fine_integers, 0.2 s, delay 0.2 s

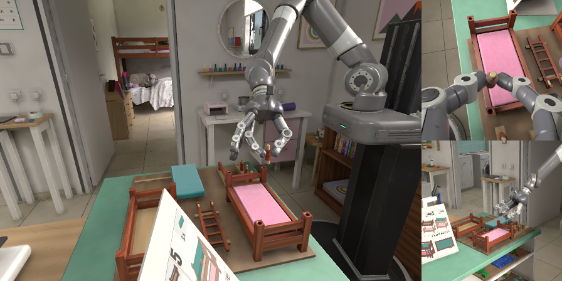R 473 261 182, 5 74 -67, 100 -7 -1, 10, tips 0 -18 175, 30 95 176, 0 15 177, -30 95 177. Base. Camera 639 842 438, -1 -93 -36, -100 2 -2
47268,26114,18174,-17959,-16708,-7902,975,0,-1780,17486,3034,9488,17576,0,1526,17718,-3034,9469,17654,0,0,0

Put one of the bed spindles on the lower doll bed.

45021,35878,17631,-17961,-16690,-7985,0,0,-741,17081,3034,9508,17559,0,-133,17010,-3034,9444,17670,-1,0,0
